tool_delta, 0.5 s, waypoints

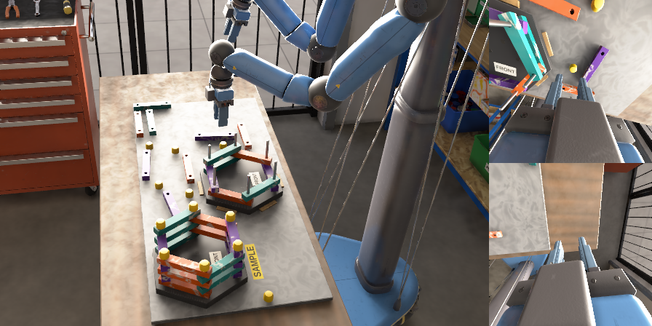R -13 906 1856, -26 96 11, -33 -20 92, 32. L -31 1007 1490, 0 100 -1, -33 1 94, 32. Base. Camera 2020, 3 62 78, 100 -4 0

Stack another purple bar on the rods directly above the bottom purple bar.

R500500500 L489563571499500528500 B500500500
